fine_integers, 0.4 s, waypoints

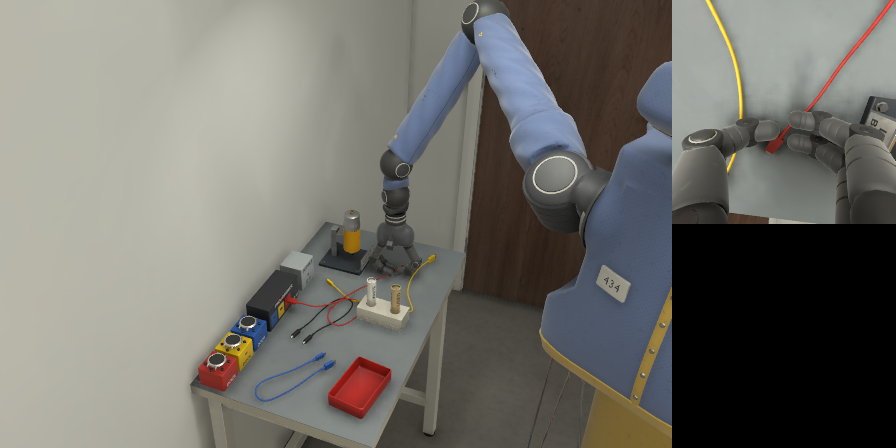R 8 -783 4, 1 5 -100, 54 -84 -3, 9, tips 0 -17 158, 15 14 159, -15 15 160. Base. Camera 1133 430 1243, -50 -67 -54, -79 61 -2
848,-78329,370,-29737,-8732,-329,855,0,-1653,15845,1517,1369,15905,-1517,1534,15964,0,0,0

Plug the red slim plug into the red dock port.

864,-78334,231,-29701,-8822,-251,70,0,-1153,15845,1517,1053,15972,-1517,1134,15964,3,0,4
